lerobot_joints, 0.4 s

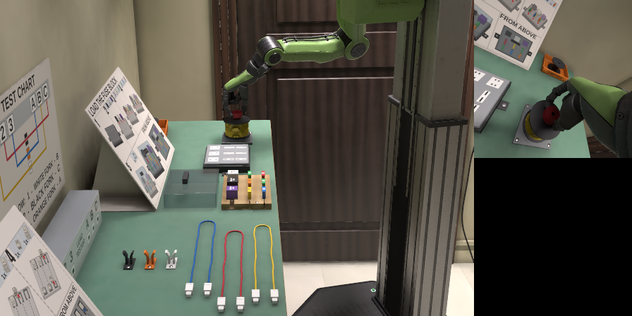R joints -22 27 121 -69 45, 363 -306 893, 0 0 -100, 88 -47 0, 6, tips -3 32 124, 32 61 125, 7 45 69, -10 42 62. Torso joints 835. Base. Camera 768 1626 1527, -19 -91 -37, -98 21 -2
{"j1.pos": -21.9, "j2.pos": 27.3, "j3.pos": 120.7, "j4.pos": -68.6, "j5.pos": 45.1, "grip.pos": 6, "thumb_x.pos": -2.5, "thumb_y.pos": 31.7, "thumb_z.pos": 124.1, "index_x.pos": 32.2, "index_y.pos": 60.9, "index_z.pos": 124.9, "middle_x.pos": 6.6, "middle_y.pos": 44.6, "middle_z.pos": 69.3, "ring_x.pos": -9.9, "ring_y.pos": 41.6, "ring_z.pos": 62.2, "t1.pos": 834.5, "forward.pos": 0.0, "left.pos": 0.0, "turn_left.pos": 0.0}

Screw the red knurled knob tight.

{"j1.pos": -21.9, "j2.pos": 27.2, "j3.pos": 120.8, "j4.pos": -68.7, "j5.pos": 45.0, "grip.pos": 0, "thumb_x.pos": 11.1, "thumb_y.pos": 39.6, "thumb_z.pos": 123.1, "index_x.pos": 23.4, "index_y.pos": 52.5, "index_z.pos": 121.1, "middle_x.pos": 6.6, "middle_y.pos": 44.6, "middle_z.pos": 68.5, "ring_x.pos": -9.9, "ring_y.pos": 41.6, "ring_z.pos": 62.3, "t1.pos": 834.5, "forward.pos": 0.0, "left.pos": 0.0, "turn_left.pos": 0.0}
